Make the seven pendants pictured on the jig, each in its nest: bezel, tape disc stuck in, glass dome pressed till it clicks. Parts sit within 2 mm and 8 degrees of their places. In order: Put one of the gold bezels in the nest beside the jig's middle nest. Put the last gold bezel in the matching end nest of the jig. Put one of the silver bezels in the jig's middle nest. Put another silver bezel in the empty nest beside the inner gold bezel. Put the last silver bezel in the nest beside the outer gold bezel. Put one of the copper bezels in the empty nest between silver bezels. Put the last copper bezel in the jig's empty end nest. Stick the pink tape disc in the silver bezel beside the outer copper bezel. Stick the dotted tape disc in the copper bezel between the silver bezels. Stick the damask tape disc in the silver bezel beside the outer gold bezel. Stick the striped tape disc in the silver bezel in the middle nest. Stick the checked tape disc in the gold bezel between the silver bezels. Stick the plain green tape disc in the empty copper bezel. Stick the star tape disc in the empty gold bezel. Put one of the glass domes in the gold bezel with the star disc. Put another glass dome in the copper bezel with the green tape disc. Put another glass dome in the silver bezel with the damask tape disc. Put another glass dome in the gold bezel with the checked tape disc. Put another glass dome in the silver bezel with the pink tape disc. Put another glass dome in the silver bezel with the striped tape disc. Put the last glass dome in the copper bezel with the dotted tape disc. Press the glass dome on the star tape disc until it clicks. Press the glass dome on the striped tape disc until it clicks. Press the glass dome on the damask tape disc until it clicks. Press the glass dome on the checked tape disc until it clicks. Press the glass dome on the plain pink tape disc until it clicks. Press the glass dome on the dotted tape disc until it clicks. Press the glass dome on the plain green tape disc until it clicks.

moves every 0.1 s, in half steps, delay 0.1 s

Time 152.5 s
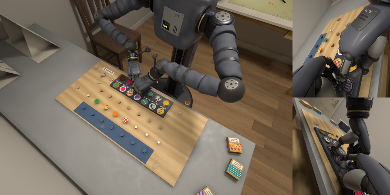C557 R489687397506594466518466408000t533578594i529610622m505541564r490537558l478537555e427643496 L494684382500600500598500517023t517481606i517428608m506456574r490460566l479460559e577616334

R497500500 L498500499t500499500
R494500501 L496500499l500501501
R494500501 L496498499
R496500499 L496500499t500499500
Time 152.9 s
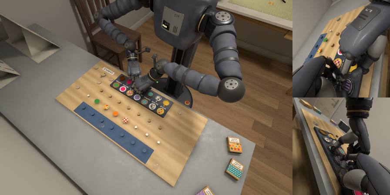C557 R488687397506594466518466408000t533578594i529610622m505541564r490537558l478537555e427642497 L493684382500600500598500517023t517480606i517428608m506456574r490460566l479461559e577616334

R498502499i500501499 Lt500499500
Ri499500500 L500504500
R502504501 L500508500t500498499
R502506501i500499500 L500508500
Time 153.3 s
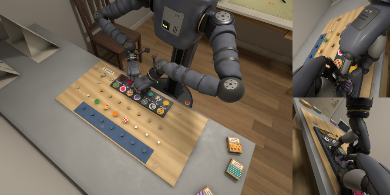C557 R488687397506594466518466408000t533578594i529611621m505541564r490537558l478537555e427642497 L493684382500600500598500517022t516479606i517428608m506456574r490460566l479461560e577617334

R500504500i501500500
L498502499
Ri500499500
Ri500499500
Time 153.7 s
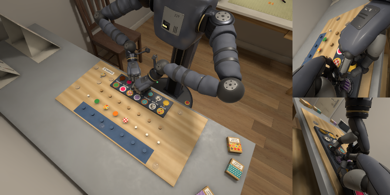C557 R488688397506594466518466408000t533578594i529611621m505541564r490537558l478537555e427643497 L493685382500600500598500517022t516479606i517428608m506456574r490460566l479461560e577617334

Ri500498500
R500504500
R499508502
R499512502i500498501 L497498500t501498500
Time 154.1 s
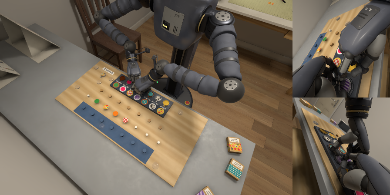C557 R488689397506594466518465408000t533578594i529611620m505541564r490537558l478537555e428643497 L493685382500600500598500517022t516479606i517428608m506456574r490460566l479461560e577617334

R496516502
R494514501i500497502
R496512499503500500500i500496502 L500496500
Ri500494502
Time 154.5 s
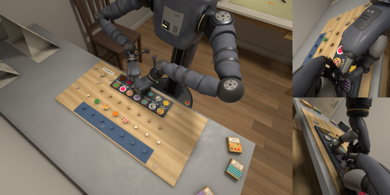C557 R487690398507593465518464408000t533578594i530614620m505541564r490537558l478537555e428644498 L493685382500600500598500517021t516479607i517428608m506456574r490460566l479461560e577617334

Ri499493503 L502496501
Ri499492503
R498508499 Lt501499499
Ri498491504
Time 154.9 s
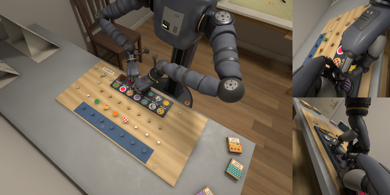C557 R487690397507593464518463409000t533578594i530614620m505541564r490537558l478537555e428644499 L494685382500600500598500517020t516478607i517428608m506456574r490460566l479461560e577617334

L502498501
R498510499i498490504
Lt501500499
L501498498
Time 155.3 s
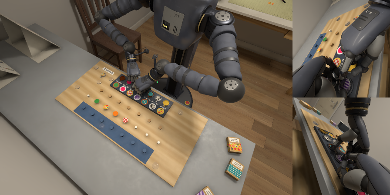C557 R487689397507593464518463409000t533578594i529613620m505541564r490537558l478537555e428644499 L494685382500600500598501517020t516477607i517428608m506456574r490460566l479461560e577617334

Ri498489504 Lt501501499
L503496500t501501499
Ri498488504 Lt501502499
hold
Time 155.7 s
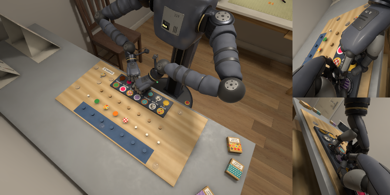C557 R487689397508593464518463409000t533578594i529612621m505541564r490537558l478537555e428644499 L494685382500600500598500517020t517477606i517428608m506456574r490460566l479461560e578617334

hold
Ri498489503 L501500498t499499501
Lt499499501
Ri498489503
L502500501
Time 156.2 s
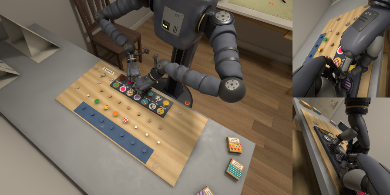C557 R487689397507593464518463409000t533578594i528610621m505541564r490537558l478537555e428644498 L494684382500600500598500517021t517478606i517428608m506456574r490460566l479461560e578617334

hold
hold
L501502498
Ri499489504
hold
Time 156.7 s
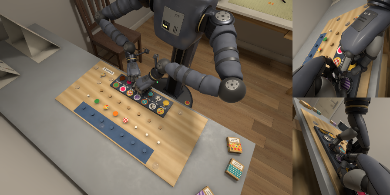C557 R487689397507593464518463409000t533578594i528610621m505541564r490537558l478537555e428644498 L495685382500600500598500518021t517478606i517428608m506456574r490460566l479461560e578617334

hold
R500502500 L498494499
R503494500i499488503 L498486499
R506490505 L500478500
R508492512 L498476499
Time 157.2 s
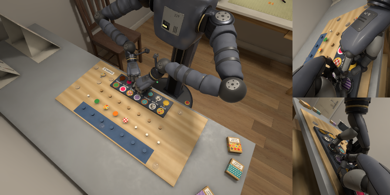C557 R488688397507593465518464408000t533578594i528605623m505541564r490537558l478537555e428643497 L495683382500600500598500517021t517478606i517428608m506456574r490460566l479461560e578615334

R507506513i500494501 L493482487500502500500
R504520511i500497501 L485490470500506500500e508474496
R501524506i500498501 L475496445500510500500
R500520503i501498501 L464496420500512500500
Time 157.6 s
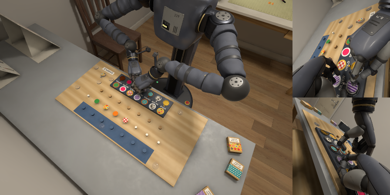C557 R489689399507593465518464408000t533578594i527606622m505541564r490537558l478537555e428645499 L493679378500600500599500514021t517478606i517428608m506456574r490460566l479461560e580610333

R501506496i501497501 L457496407500514500500
R503492490 L454498400500516500500
R505488484i501497501 L454502400500516500500
R505492484e496498479 L454502400500516500500e473478502
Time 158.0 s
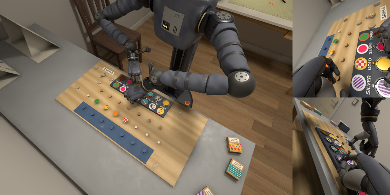C557 R489688398507594465517465408000t533578594i528605623m505541564r490537558l478537555e428644497 L483679358500600500600500504021t517478606i517428608m506456574r490460566l479461560e579605333

R503508490i501502499e498498483 L457504407500516500500
R501520498i500504499e502504494 L460506415499514502500
R499522502i500504499 L472510439499510502500
R499518502 L483512461500506500500
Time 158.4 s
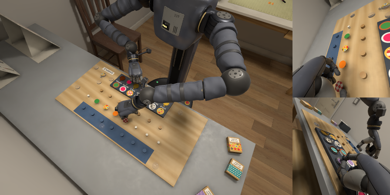C557 R490689397507594465518465408000t533578594i529610621m505541564r490537558l478537555e428645496 L474680339500600500600500493021t517478606i517428608m506456574r490460566l479461560e573606333

R502508497i500499500 L493512479500504500500
R505496494i500497501 L498510493
R508494493i500496502
R508494496i500497502
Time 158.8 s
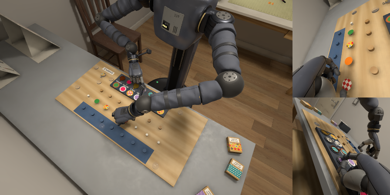C557 R491689396507594465518465408000t533578594i529611620m505541564r490537558l478537555e429645494 L472682335500600500600500491021t517478606i517428608m506456574r490460566l479461560e571608334

R504490501i500497501
R503484502
R496476505i500499500
R494472508i500501500
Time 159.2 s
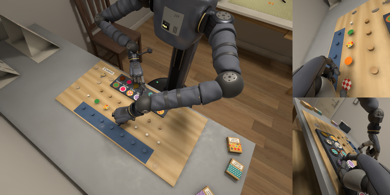C557 R491687396507594466518466408000t533578594i529608622m505541564r490537558l478537555e428644494 L473682335500600500600500491021t517478606i517428608m506456574r490460566l479461560e572608334

R493480509
R490488513
R483490522
R478490531
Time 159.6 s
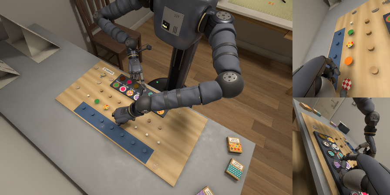C557 R489683399506594466518466408000t533578594i529609622m505541564r490537558l478537555e426640498 L473682335500600500600500491021t517478606i517428608m506456574r490460566l479461560e572608334

R473490537
R472490539
R472492539
R473498537
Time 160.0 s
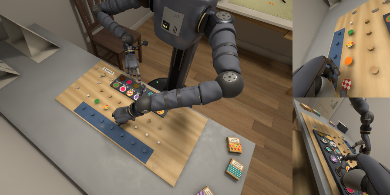C557 R483680407506594466518466408000t533578594i529609622m505541564r490537558l478537555e425634509 L472682335500600500600500491021t517478606i517428608m506456574r490460566l479461560e572608334

R474500536
R475502534
R480506525
R488508516
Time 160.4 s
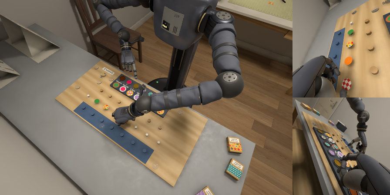C557 R478680414506594466518466408000t533578594i529609622m505541564r490537558l478537555e426629519 L473682335500600500600500491021t517478606i517428608m506456574r490460566l479461560e572608334

R495508506
R499508502
hold
hold
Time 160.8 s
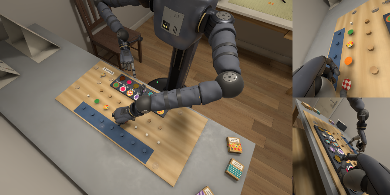C557 R477682416506594466518466408000t533578594i529609622m505541564r490537558l478537555e427628521 L473682335500600500600500491021t517478606i517428608m506456574r490460566l479461560e572608334

hold
L500512500t500499500i500502499
L500526500t500496499i501504498m500500498r500500498l500499498
L500528500t500499500i500502500m499500500r500499500l500499500
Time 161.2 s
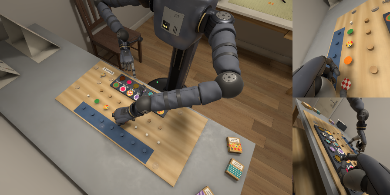C557 R477682416506594466518466408000t533578594i529609622m505541564r490537558l478537555e427628521 L472685335500600500600500491019t517477606i517430607m506456574r490460566l479461559e571610334

L500520500t500497499i500503499m500500499r500500499l500500499
L500510500t500501501i500499501m500500501r500500501l501500501
hold
Lm500500501
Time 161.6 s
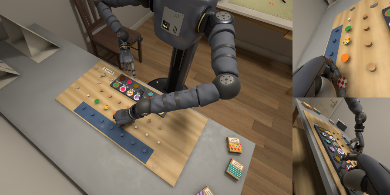C557 R477682416506594466518466408000t533578594i529609622m505541564r490537558l478537555e427628521 L472687335500600500600500491018t517476607i517430608m506456574r490460566l479461560e571611334

hold
Lt500496500i500504500
Lt501495500i501505500
hold
Lt500500499i500502500
L500500500i500500499m500500499r500500499l500500499
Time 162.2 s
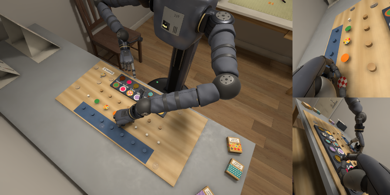C557 R477682416506594466518466408000t533578594i529609622m505541564r490537558l478537555e427628521 L472687335500600500600500491012t517473607i518435608m506456574r490460566l479461560e571611334

Lt500500499i500501499m500500498r500500498l500500498
Lm500500497r500500497
Li500501500l500500498
Lt500498501i499500501m500500502r500500502l500500502
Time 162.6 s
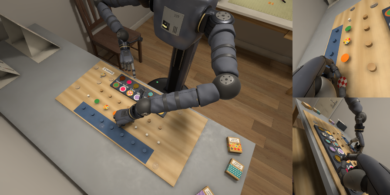C557 R477682416506594466518466408000t533578594i529609622m505541564r490537558l478537555e427628521 L472687335500600500600500491012t517473606i518435607m506456572r490460564l479461558e571611334

L500494500t500499500i500501500m500500502r500500501l500500501
L500486500t500499500m500500501l501500500
L500480500t500499499i500502499m500500498r500499498l500500498
L500480503
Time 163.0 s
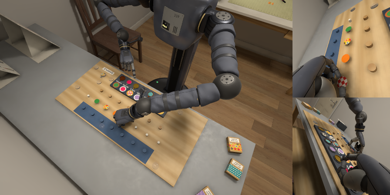C557 R477682415506594466518466408000t533578594i529609622m505541564r490537558l478537555e427628521 L472685335500600500600500491011t517472606i518435607m506457573r490460565l479461558e571610334

L505482517500498500500m500500498
L508486535500494500500r500500499e504472498
L515490565500490500500
L521492593500488500500
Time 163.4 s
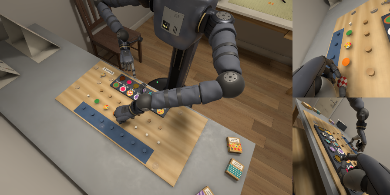C557 R477682415506594466518466408000t533578594i529609622m505541564r490537558l478537555e427628521 L474682340500600500600500494011t517472606i518435607m506456571r490459563l478461557e572605333

L525496610500486500500
L525498614500484500500
L525500614500484500500
L525502614501484498500
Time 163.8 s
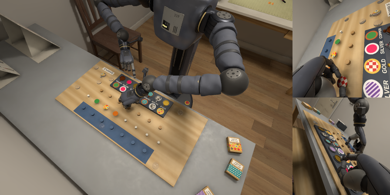C557 R477682416506594466518466408000t533578594i529609622m505541564r490537558l478537555e427628521 L479681364500600499600500504011t517472606i518435607m506457571r490459563l478461557e572607333

L524504611501484498500
R500500500 L522504601500486500500e457532509
L516508574500490500500e457524512
L510510546500492500500e471518508
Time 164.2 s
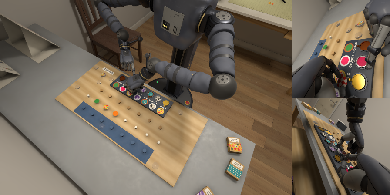C557 R477682416506594466518466408000t533578594i529609622m505541564r490537558l478537555e427628520 L484682384500600499599500514011t517472606i518435607m506457571r490459563l478461557e566613335

L505510519
L502508504501500498500
L500506500
hold
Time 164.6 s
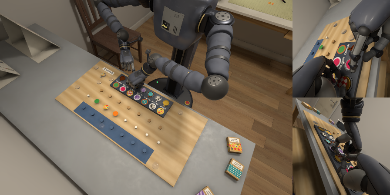C557 R477682415506594466518466408000t533578594i529609622m505541564r490537558l478537555e427629520 L485684390500600500599500517011t517472606i518435607m506457571r490459563l478461557e562615336

hold
hold
R504504482 Li500501500
R505508465e490514459 L498500499t499500500i500501500
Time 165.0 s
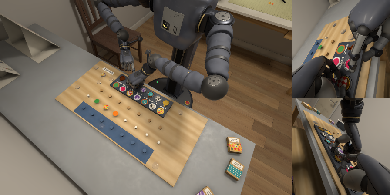C557 R477682414506594466518466408000t533578594i529609622m505541564r490537558l478537555e427629519 L485684390500600500599500517011t517472606i518435607m506457571r490459563l478461557e562615336

R504510457 L494500498t500502500i500498500
R502510458 L493502499t500503500i500497500
R504508470 L494502501t500505501i499495500
R504508482 L496500499t499505500i499495500m500500501r500500501l500500501
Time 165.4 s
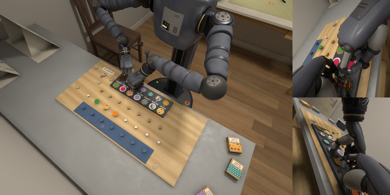C557 R478685406507594466518466408000t533578594i529609622m505541564r490537558l478537555e425633510 L484684390501600500599500517015t517475606i517432608m506457571r490459563l478461557e562616336

R502510494 Lt500503500m500500502r500500502l500500502
R501510498 Lm500500503
R500508500 Li500499500r500500502
R500508500 Ll501500501
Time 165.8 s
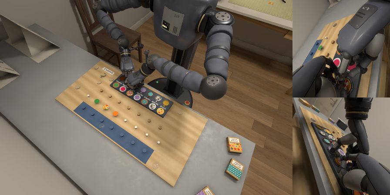C557 R478687405506594466518466408000t533578594i529609622m505541564r490537558l478537555e425635509 L483684390500600500599500517020t517478606i517429608m506457573r490459565l478461559e561616336

Lm500500501
Ri500501499
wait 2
R497500500 L499500502
R494500498 L497498500
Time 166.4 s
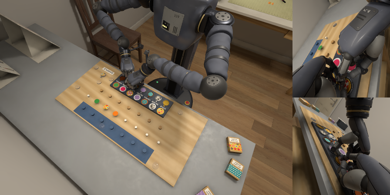C557 R478687405506594466518466408000t533578594i529610621m505541564r490537558l478537555e425635509 L484684390500600500599500517020t517478606i517428608m506457574r490459565l479461559e561616336

R494500498 L496498499
R496500499 L496500499
L498502499
R502502501 L501504498
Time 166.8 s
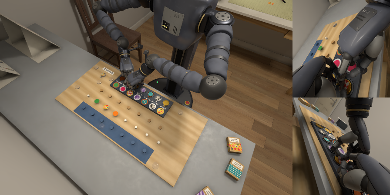C557 R477687405506594466518466408000t533578594i529610621m505541564r490537558l478537555e425634509 L483684390500600500599500517020t517478606i517428608m506457574r490459565l479461559e561616337

R502504501 L503506500
R503504500 L502508501
hold
R500502500
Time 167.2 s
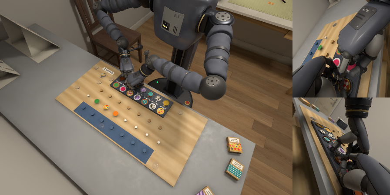C557 R477688405506594466518466408000t533578594i529610621m505541564r490537558l478537555e426635509 L483685390500600500599500517020t517478606i517428608m506457574r490459565l479461559e561617337

Ri500499501
Lt500501500
hold
R500506500
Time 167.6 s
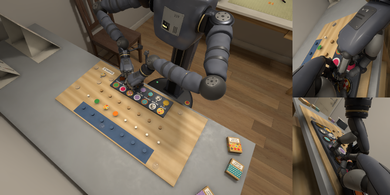C557 R477688405506594466518465408000t533578594i529610621m505541564r490537558l478537555e426635509 L483685390500600500599500517021t517479606i517428608m506457574r490459565l479461559e561617337

R499510502 Lt500499500
R497514500
R494516501 L500498500
L501496498
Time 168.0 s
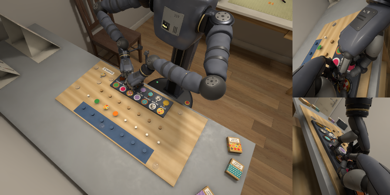C557 R477689405507593465518464408000t533578594i529614620m505541564r490537558l478537555e426636510 L483686390500600500599500517021t517478607i517428608m506457574r490459565l479461559e561617337

R496512499
R497510498i499494502
Ri499493503 L502498501
Ri499492503
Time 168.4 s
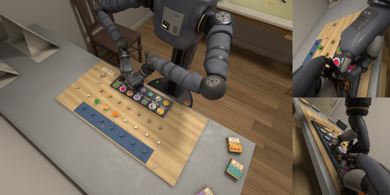C557 R477690405507593464518464409000t533578594i530615619m505541564r490537558l478537555e426636510 L483685390500600500599500517020t517478607i517428608m506457574r490459565l479461559e561617336

R500508497i499491503 L503498500
Ri498490504
R498508499i498490503
hold
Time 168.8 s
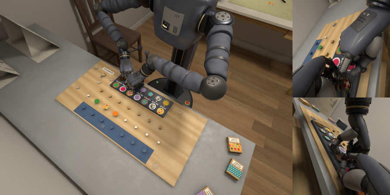C557 R477690404507593465518464408000t533578594i529613620m505541564r490537558l478537555e426636510 L484685390500600500599500517020t517478606i517428608m506457574r490459565l479461559e562616336

Ri499490504 L500500500
hold
L502498501
Ri498489504
L501500498
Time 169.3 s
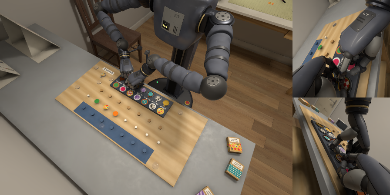C557 R477690404507593464518464409000t533578594i529612621m505541564r490537558l478537555e426636510 L484685390500600500599500517020t517478606i517428608m506457574r490459565l479461559e562616336

Ri498488504
hold
Ri498488504 L502500501
Ri498487504
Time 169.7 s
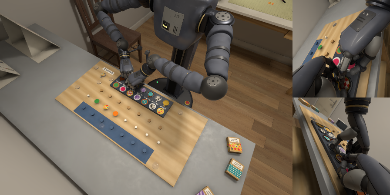C557 R477690404507593464518464409000t533578594i529612621m505541564r490537558l478537555e426636510 L484685390500600500599500517020t517478606i517428608m506457574r490459565l479461559e562616336

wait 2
Ri498487504 L501500498
hold
Ri498486504
hold
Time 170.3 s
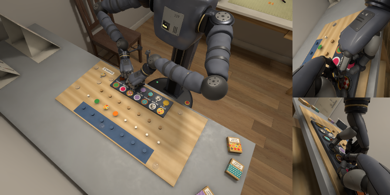C557 R477689404507593464518463409000t533578594i529611621m505541564r490537558l478537555e426636510 L485685390500600500599500517020t517478606i517428608m506457574r490459565l479461559e562616336

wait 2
R500502500 L500494500
R503494500 L500486500
R506490505i499487503 L498478499
R507492511i499491502 L500476500
R504506514i500492501 L500478503
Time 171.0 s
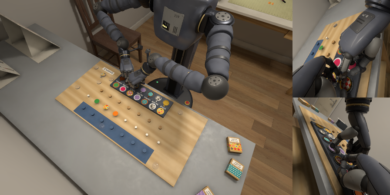C557 R478688405507594465518465408000t533578594i527601624m505541564r490537558l478537555e426635510 L485681390500600500599500517020t517478606i517428608m506457574r490459565l479461559e563614336

R503520512i500494501 L499482502
R501524508i500495501 L500478500e497480500
R499522504i501495501 L500472500e502478497
R501508498i501495501 L498478499e502484497
